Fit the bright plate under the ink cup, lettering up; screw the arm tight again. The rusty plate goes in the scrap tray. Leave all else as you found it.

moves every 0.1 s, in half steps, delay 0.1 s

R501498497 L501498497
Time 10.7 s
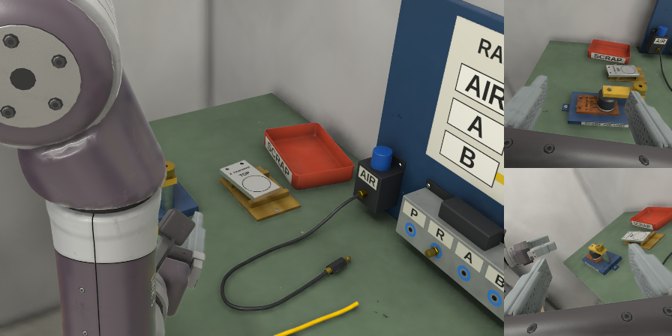C533 R476603384498507600595532499094e472531324 L430616467582529549548511413094e369540472

B503503502
B511510506
R501500502 B521520512
B531530518
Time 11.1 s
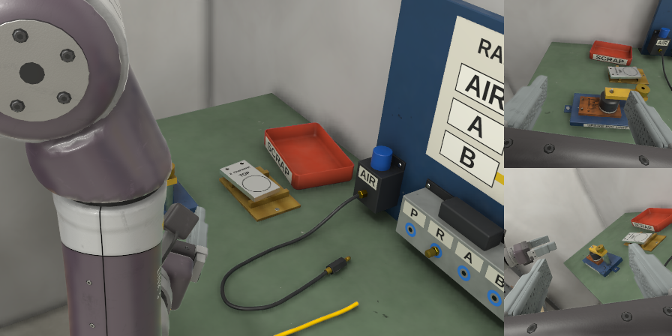C533 R477602387497506600595532501094e474531327 L430615470582529550549511414094e369540474

B538537522
B542541525
B543542525
B541540524
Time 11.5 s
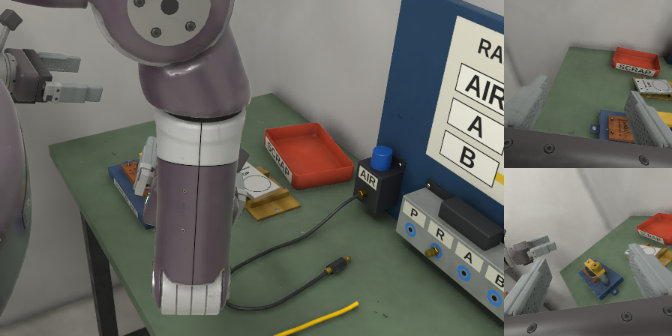C533 R486603415490507599594533507094e485531351 L434616494578529555555511417094e372540491

B537535522
B529528518
B520519512
B510509505
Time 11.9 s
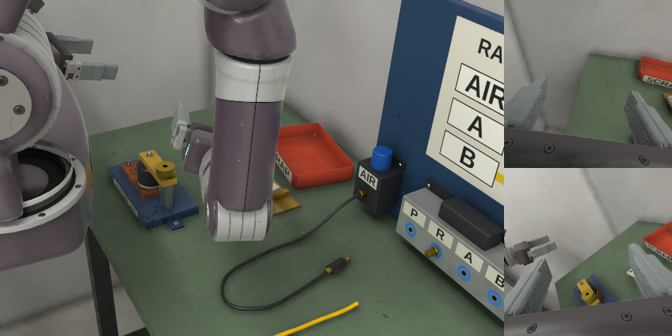C533 R492603440484507598594533513094e496531379 L435616515574529560560511421094e373540510

hold
hold
L498498496
hold
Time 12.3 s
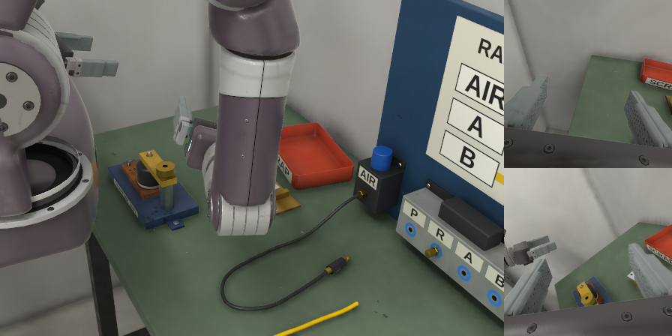C533 R492603438484506599594532513094e497531380 L434615514574529560560511421094e373540511

hold
hold
hold
hold
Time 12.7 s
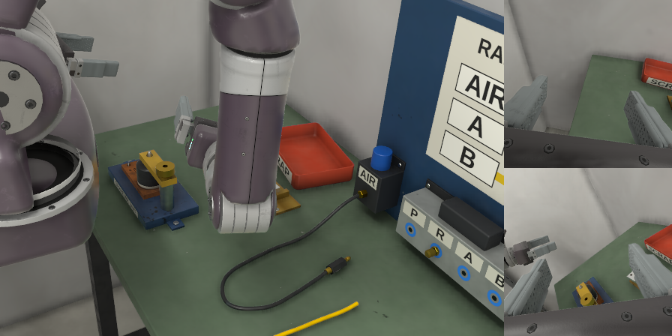C533 R492603440484507598594532513094e497531380 L435616515574529560560511421094e373540511

R502494513499498503460 L498502496500502504460
R505490533498498505460 L497508499502504513460
R513488560493500508460 L496514500501506521460
R522492583487502510488 L494518501503510530487
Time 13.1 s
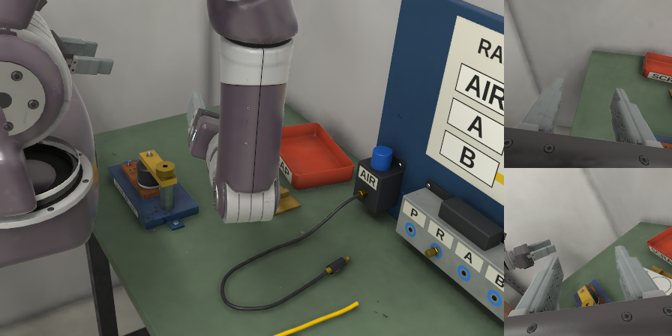C533 R493601447483509598592536513054e495529385 L434618515573535558557516419049e374538511

R523502595478508510500 L489520501503512534500
R522512593472514511500 L486520498502512537500
R518520580469518510500 L485520496502514537500
R516528566468520511500 L482518495500514538500
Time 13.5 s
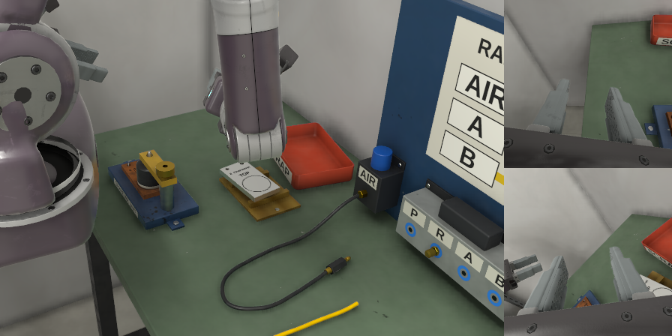C533 R498603465488523597590544501052e491525395 L432622515568550553545529415045e378532511

R512532552467520509500 L479516497500514538500
R507534539467522509500 L478514495499516536500
R502534528467522509500 L477514493498516534500
R498534519467522509500 L475512494497518535500
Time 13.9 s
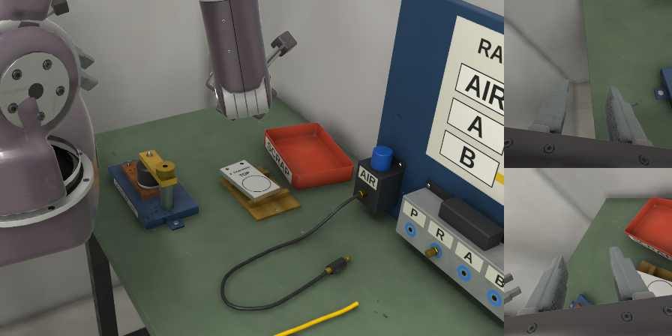C533 R500611477501547588584548474052e483521404 L426626515556569545523540411045e384522510

R495532509468522511500 L472510493495518536500
R492532502468522511500 L472508491495518536500
R487532495468522511500 L471506490494518534500e532460483
R484528490468522511500 L471504490494520534500e531462481
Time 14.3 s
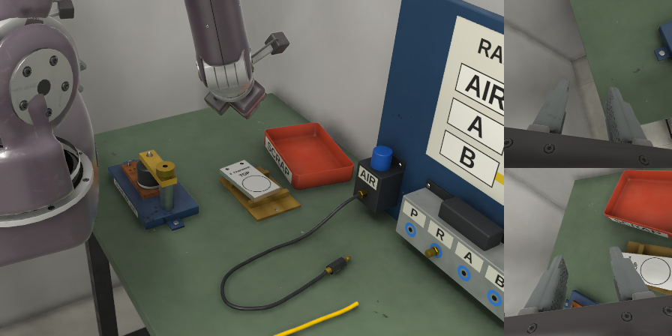C533 R499617479508564576575546453052e479519408 L421629514544582537502540408045e389515509

R481526483468520511500 L470502488491520533500e531464485
R477524480469520510500 L470500488489520532500e530468488
R472524474468520511500 L472500487488522530500e531470485
R468522469468520513500 L473498484488522530500
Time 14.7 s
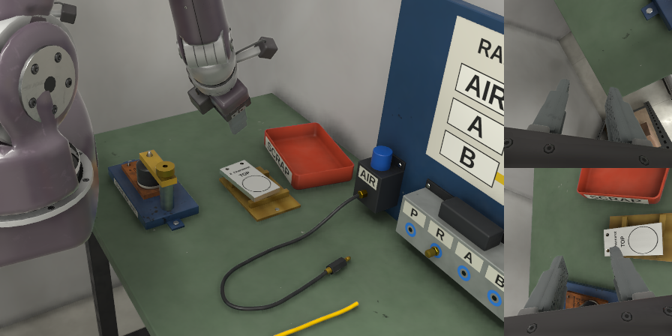C533 R494623476512581557562539432052e474517411 L415629511528592526479532408045e395508506

R466516465468518513500 L474496482485522529500
R462514463468518511500 L479494479482522526500
R464510466473516508500 L484494481483520521500
R468506469477512509500 L490494483484516517500
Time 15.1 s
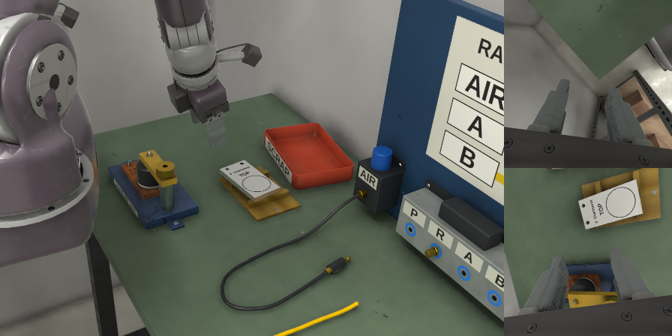C533 R486627468511594533547525415052e469512418 L409629507511599510457514411045e403502502

R470504470480510509500 L491496482485514514500
R466504465477512509500 L497496479484516512500
R461502461474512510500 L502494472479520512500
R460498462477512511500 L505492473477520509500
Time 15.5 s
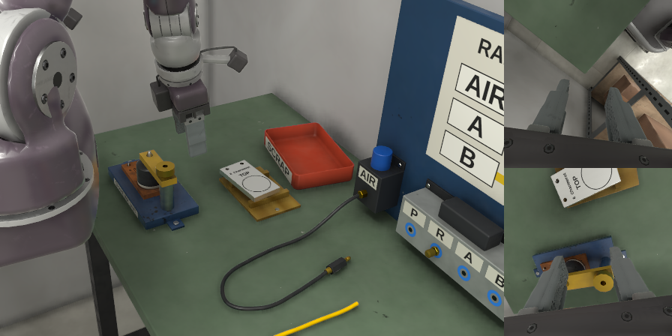C533 R480628462508598518539514409052e468509424 L408628504503600498447500415045e406501501

R466496470482508509500e487492510 L510496475480516505500e510500526
R473494480486506507500 L517500474481514502500
R478496482487506506500 L524500471479514499500
R482496482489504505500 L536500465475518494500
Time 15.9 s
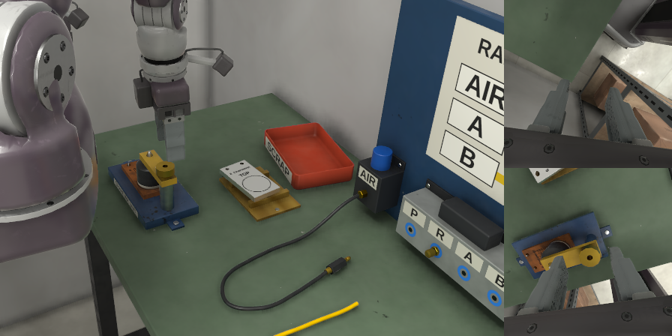C533 R473628456502600505533504406052e465507426 L411627499498598483438485423045e411500504

R488496488493514503500 L552500464472520489500
R495496494496552502500 L568500466474518482500
R498498496500590500500 L578500468475516474500
R501498497499608498500 L584500471477514471500
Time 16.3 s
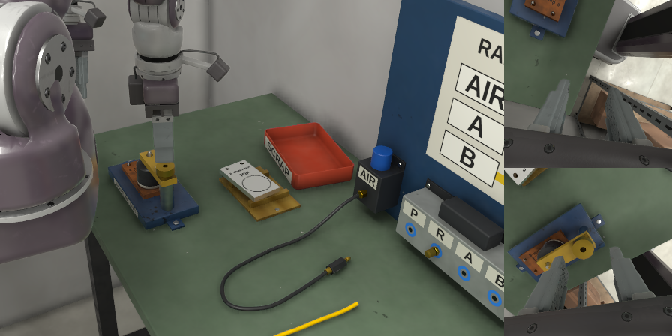C533 R471627454500600500506500400052e464507426 L423628492503593464426478436045e419504507

R499498498499610498500 L585500475482512467500
R499498498500612500500 L586498477485512465500
R498498496500612500500 L583496483488510466500
R500500496499612498500 L569496487492506469500
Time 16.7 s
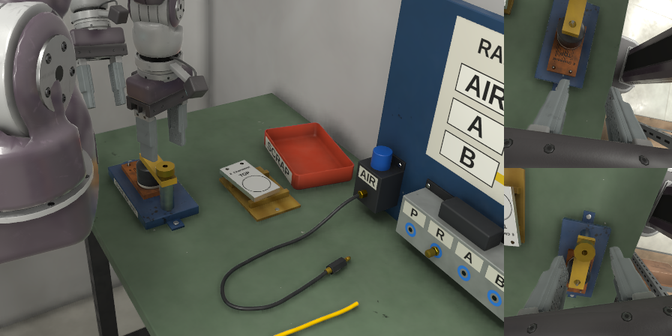C533 R471627454500600500431500428052e464507426 L442628487519585451416488447045e427509508

R499500498499610498500 L551496491494504474500
R499498498500612500500 L532496493497502484500
R499498498500610500500 L516496497498500492500
R498498496499610498500 L505498497500500496500
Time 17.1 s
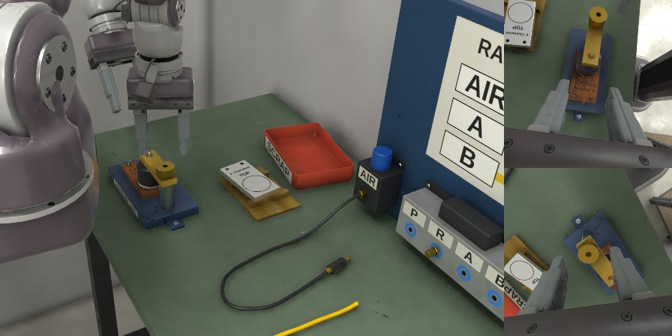C533 R471627454500600500401500513052e464507426 L452627485531579447414499450045e431512508

R498498496499612498500
R499498498502612499500
R499498498502610499500
R499498498499610498500
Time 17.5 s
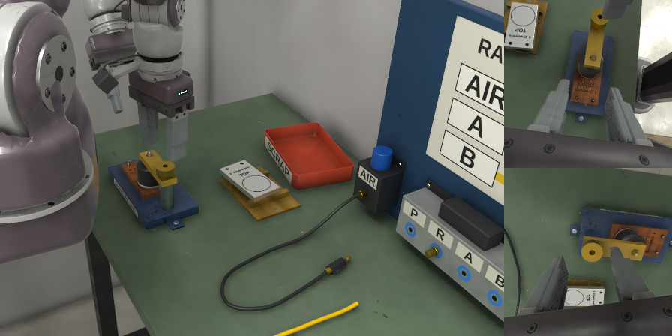C533 R471627454500600500442500582052e464507426 L452627485531579447414500450045e431513509

R499498498499612498500
R498500496500612500500
R499498498500610500500
R499498498500610500500
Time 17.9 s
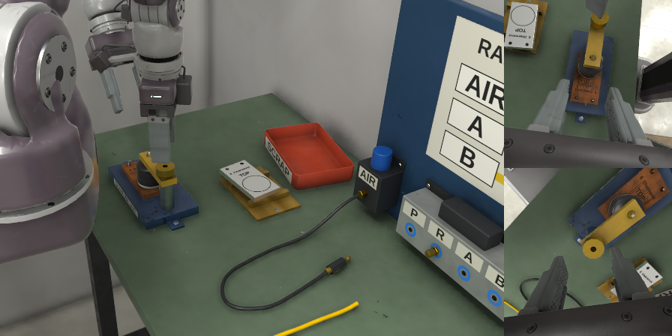C533 R471627454500600500522500598052e464507426 L452627485531579447414500450045e431513509

R499498498501610497500
R499498498499610498500
R498498496500610500500
R500500496499612498500
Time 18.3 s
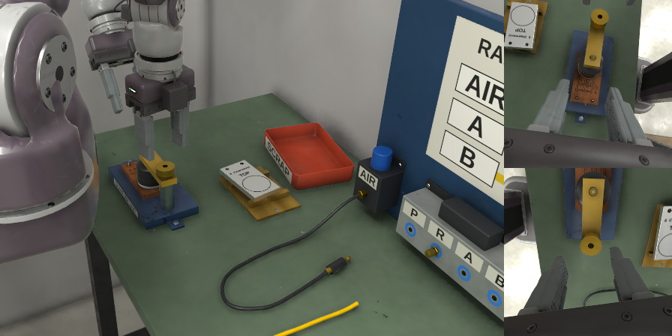C533 R470627454499600500586500551052e464507425 L452627485531579447414500450045e431513509

R501500497499602498500
R499498498502562499500
hold
R498498496500502500500
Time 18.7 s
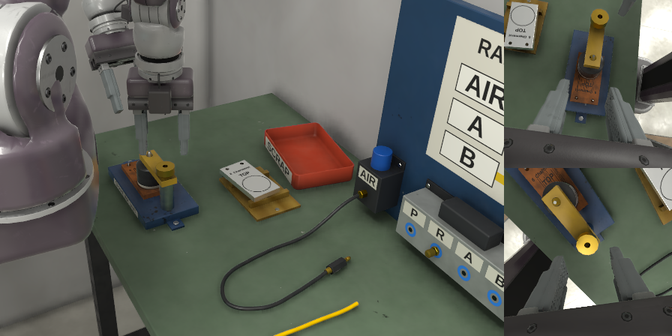C533 R471627454500600501600500505052e464507425 L452627485531579447414500450045e431513509

R499498498
hold
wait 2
R498498496 L498496496
R497496495 L497496495
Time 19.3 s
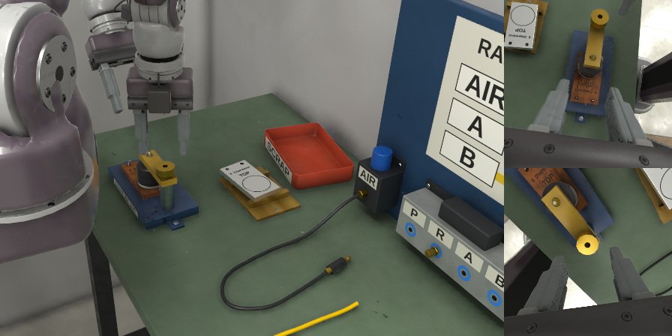C533 R471627454500600500600500505052e464507425 L452627485531579447414500450045e431513509

hold
hold
hold
R500508500
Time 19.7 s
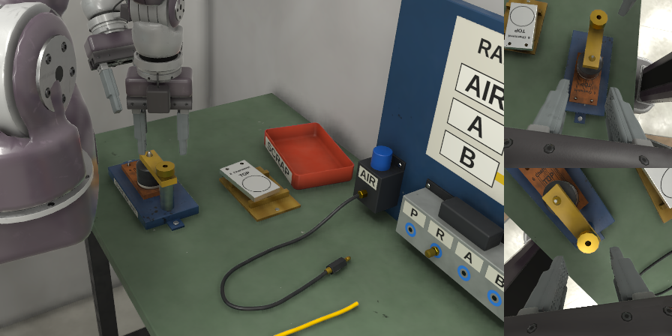C533 R470627454500600500600500505052e464507425 L452627485531579447414500450045e431512508

R501518502
R501532502
R500544504
R501544506502500499500
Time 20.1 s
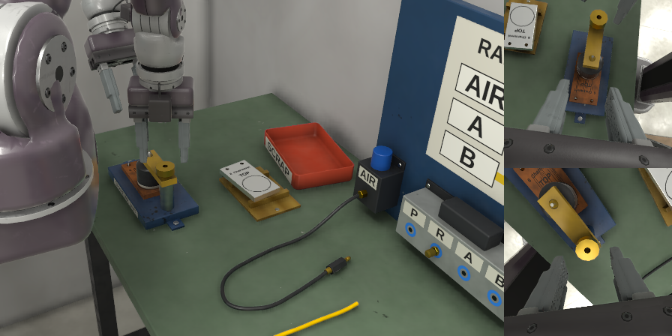C533 R471632455500600500600500505052e464511427 L452627485531579447414500450045e431512508

R500534504
R499522503
R500510500
R499502498
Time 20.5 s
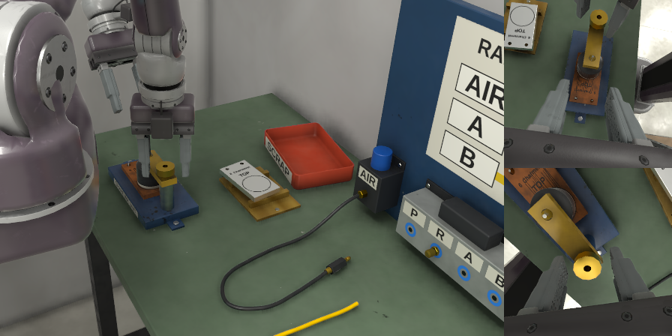C533 R471640456500600500600500505052e465518431 L452627485531579447414500450045e431512508

hold
R498498496499500498460
R498498496499500498460
R499498498500500500468
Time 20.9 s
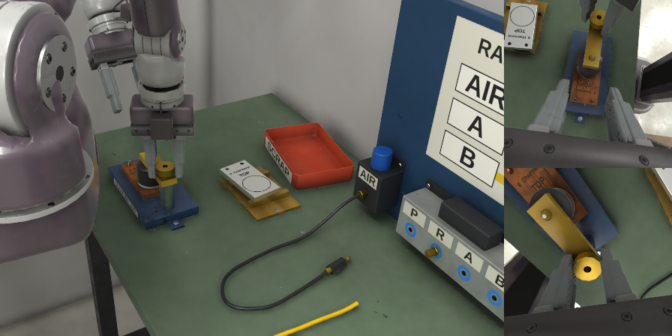C533 R471640456500600500600500505031e465518431 L452627485531579447414500450045e431512508

hold
hold
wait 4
R501498497502454499500
R501498497503410501500
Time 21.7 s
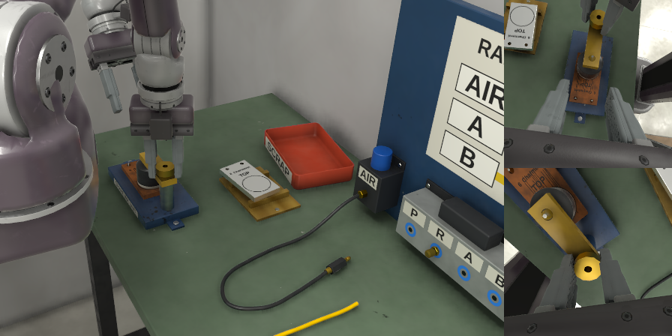C533 R471640456500600500598500518030e464518431 L452627485531579447414500450045e431512508

R501498497501390502500
R501498497501388502500
R502498499501388502500 L501498497
R502498499501390502500
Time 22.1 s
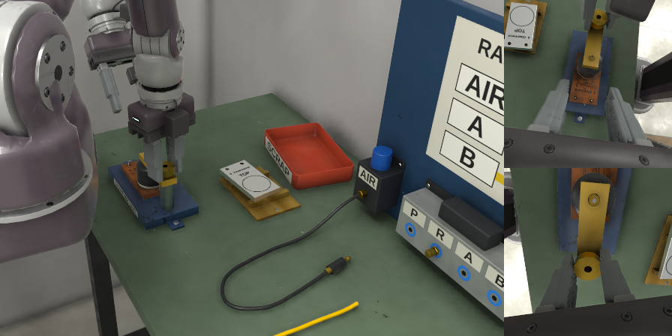C533 R470640456501600500563499578030e464518431 L452627485531579447414500450045e431512508

R502498499501388502500
R502498499501388502500
R502498499499390503500
R502498499499390503500
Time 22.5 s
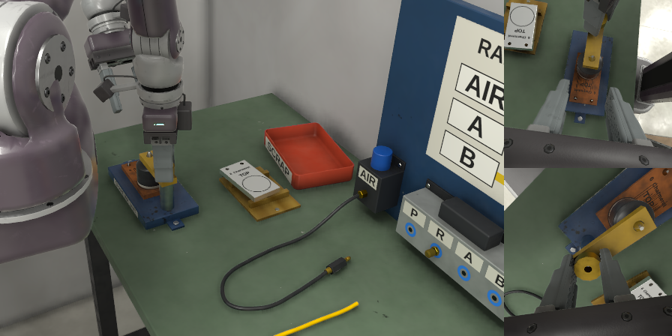C533 R470640456501600501486499599030e464518431 L452627485531579447414500450045e431512508

R502498499501388502500
R502498499500388500500
R502498499500388500500
R502498499501390502500
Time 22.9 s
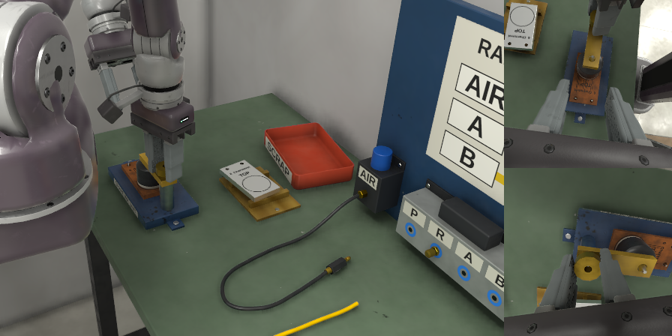C533 R470639456500600501418500557030e464518431 L452627485531579447414500450045e431512508

R500498500501388502500
R500498500501388502500
R500498500501388502500
R500498500499390503500
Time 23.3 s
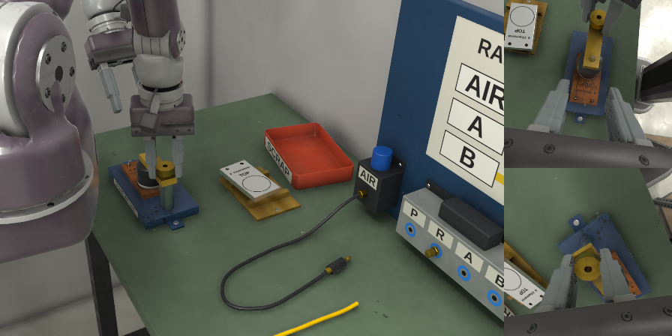C533 R471639456500600501402500479030e464518430 L452627485531579447414500450045e431512508

R500498500499388503500
R500498500499388503500
R500498500498388501500
R500498500498388501500
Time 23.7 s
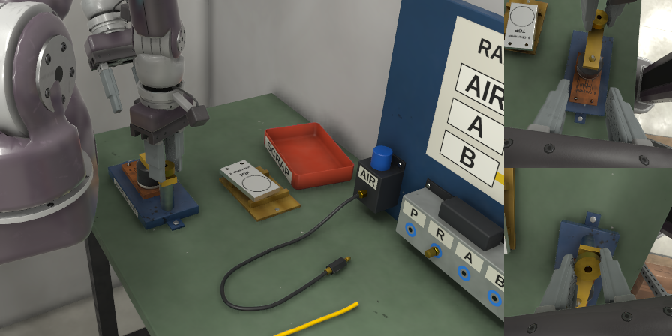C533 R471639456501600501458501409030e464518430 L452627485531579447414500450045e431512508

R500498500498388501500
R500498500498388501500
R499498498498388501500
R499498498498388501500
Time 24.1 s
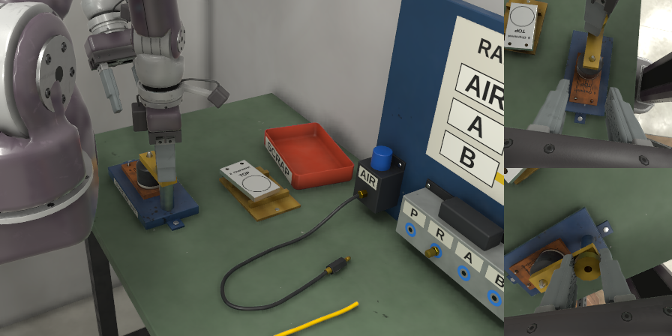C533 R471639456501600501538501408030e464518430 L452627485531579447414500450045e431512508

R499498498498390501500
R499498498498396501510
R499498498498434501500
R499500498498476501500
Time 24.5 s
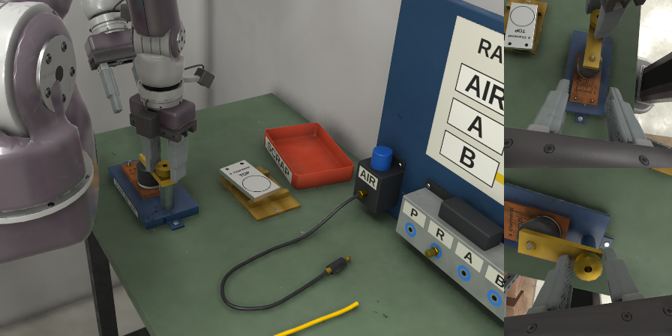C533 R471639456500600500588500453040e464518430 L452627485531579447414500450045e431512508

hold
R500498496500508500500
R500498496500546500500
R499498498500588500500
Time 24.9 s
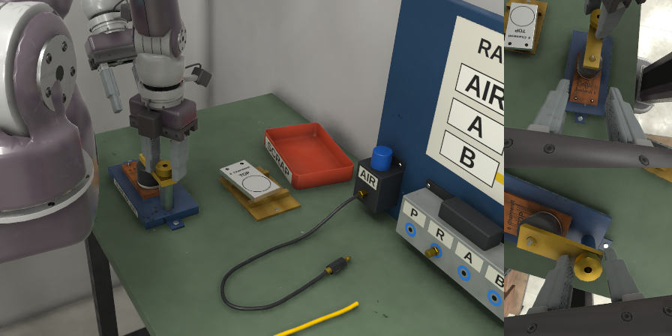C533 R471639456500600500586500449040e464518430 L452627485531579447414500450045e431512508

R499498498499608498500
R499498498499610498500
R498498496500610500500
R498498496500610500500
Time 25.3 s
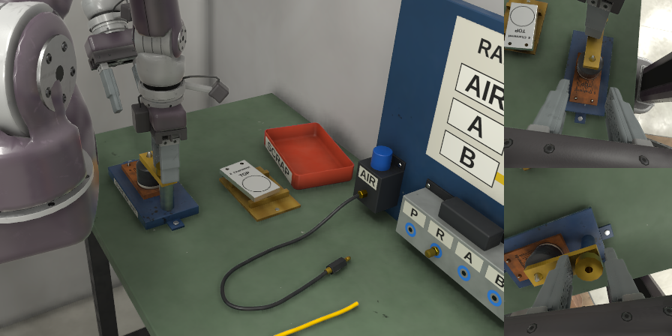C533 R471639456500600500515500401040e464518430 L452627485531579447414500450045e431512508

R499498498499612498500
R499498498499610498500
R498500496500610500500
R499498498500612500500
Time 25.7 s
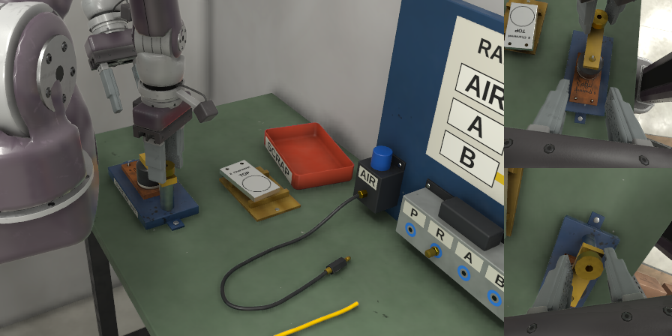C533 R471639456500600500438500422040e464518430 L452627485531579447414500450045e431512508

R501498497500610500500
R499498498499610498500
R498498496499610498500
R499498498500610500500
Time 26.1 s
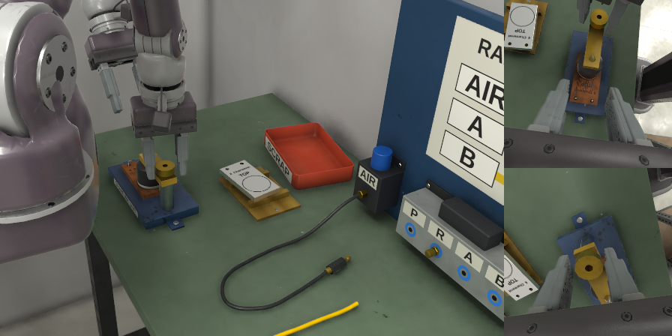C533 R471639456500600500402500482040e464518430 L452627485531579447414500450045e431512508

R499498498500612500500
R499500498500612500500
R499500498500610500500
R499498498500610500500
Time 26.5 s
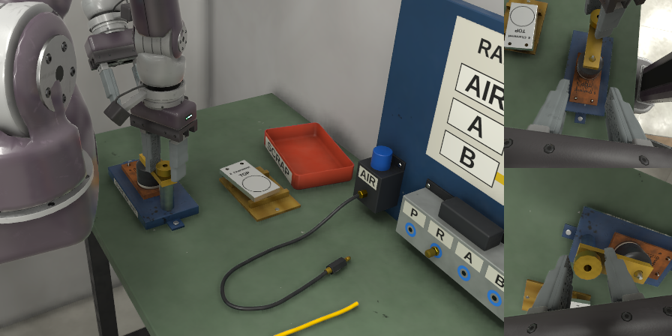C533 R471640456500600500420500560040e464518430 L452627485531579447414500450045e431512508

R499498498499610498500
R499498498499610498500
R499498498502610499500
R501498497502610499500
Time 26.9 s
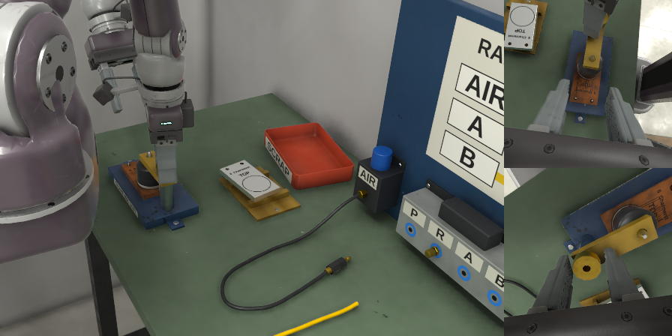C533 R471639456500600500490500599040e464518430 L452627485531579447414500450045e431512508

R500498496500610500500
R498498496500610500500
R499498498499610498500
R499500498499608498500
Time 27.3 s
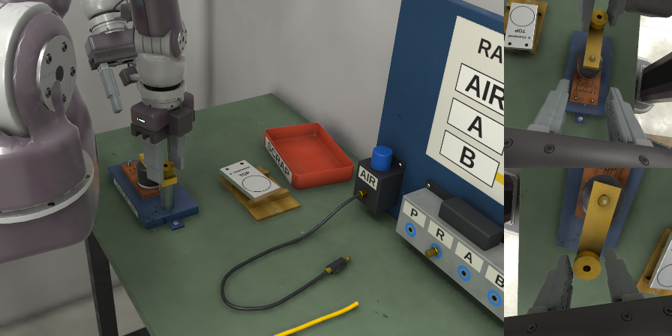C533 R471639456500600501566500575040e464518429 L452627485531579447414500450045e431512508

R498500496500610500500
R498498496502602499500
R499498498502566499500
R499498498500524500500
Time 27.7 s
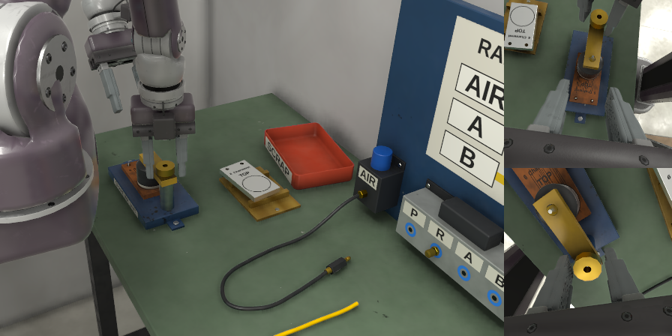C533 R471639456500600501600500510040e464518429 L452627485531579447414500450045e431512508

hold
R499498498500500500460
hold
hold
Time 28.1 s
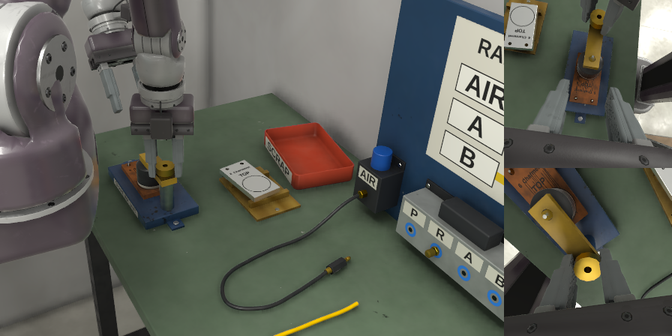C533 R471639456500600500600500505030e464518429 L452627485531579447414500450045e431512508

hold
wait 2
R501498497500454500500
R501498497500408500500
R501498497500390500500
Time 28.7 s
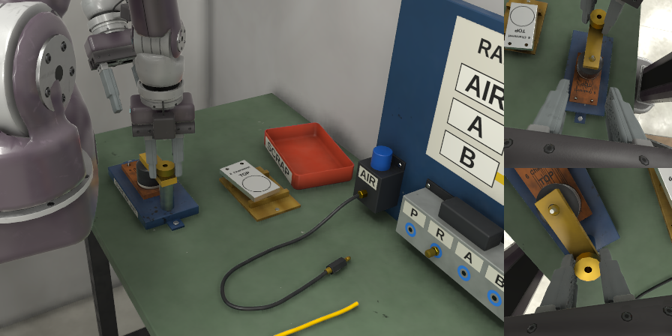C533 R470639456500600500596500527030e464518429 L452627485531579447414500450045e431512508

R501498497500390500500
R501498497501388502500
R502498499501388502500
R502498499501388502500
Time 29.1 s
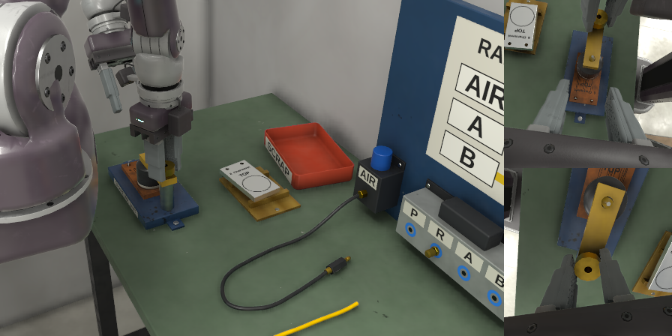C533 R470639456501600500546499589030e464518429 L452627485531579447414500450045e431512508

R502498499501388502500
R502498499501388502500
R502498499501388502500
R502498499501388502500
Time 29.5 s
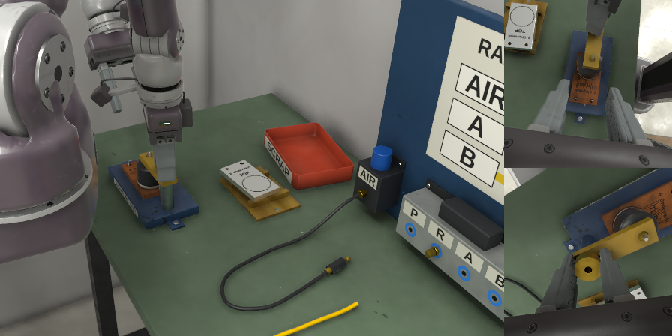C533 R470639456501600501467499594030e464518429 L452627485531579447414500450045e431512508

R503498501499388503500
R503498501499388503500
R503498501501388502500
R501498502501388502500
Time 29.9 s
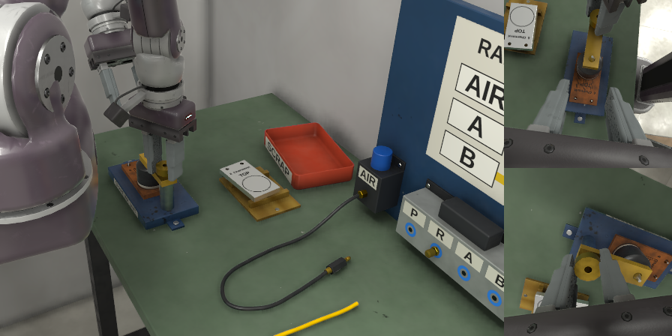C533 R470639456500600501408500539030e464518429 L452627485531579447414500450045e431512508

R501498502501388502500
R501498502501390502500
R501498502499388503500
R500498500499388503500
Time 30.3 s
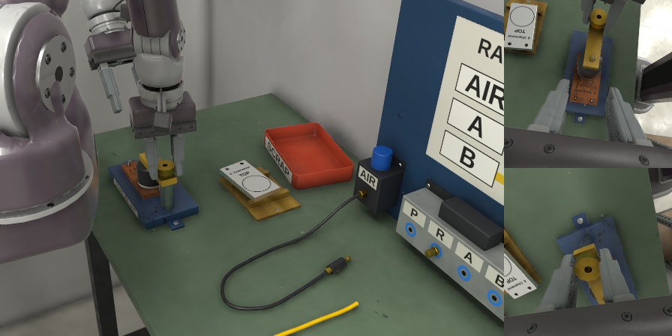C533 R471639456501600501408501460030e464518429 L452627485531579447414500450045e431512508

R500498500499388503500
R498498501499388503500
R498498501499386503500
R498498501498388501500
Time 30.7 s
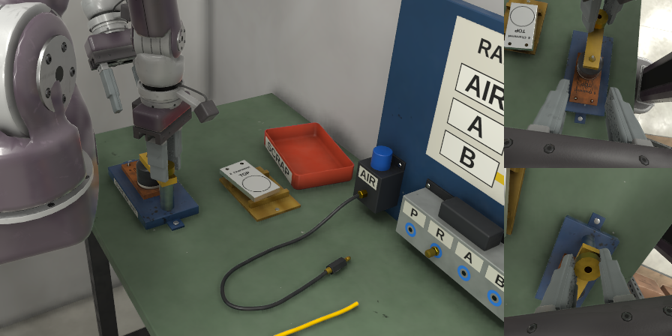C533 R471639456501600501467501405030e464518429 L452627485531579447414500450045e431512508

R497498499498388501500
R499498498498388501500
R499498498498388501500
R499498498498388501500e502498508 Le499500498
